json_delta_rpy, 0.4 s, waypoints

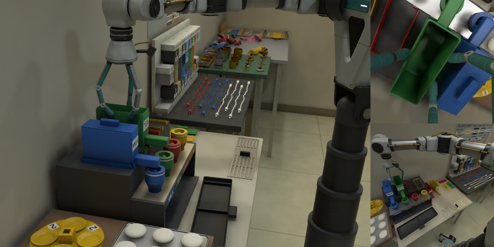R 702 -34 326, 0 0 -100, 42 91 0, 60, tips 0 -46 199, 27 17 198, -26 17 198. Base. Camera 765 1079 742, -20 -91 -37, -98 20 3

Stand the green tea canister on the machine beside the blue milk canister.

{"arm": {"position": {"x": 1.0, "y": 0.7, "z": -3.5}, "rotation": {"roll": -0.1, "pitch": 1.3, "yaw": 0.0}, "grip": 0.25, "thumb": {"thumb_x": 0.0, "thumb_y": 30.4, "thumb_z": -5.6}, "index": {"index_x": -6.1, "index_y": -21.0, "index_z": -4.8}, "middle": {"middle_x": 5.1, "middle_y": -20.9, "middle_z": -4.0}}}
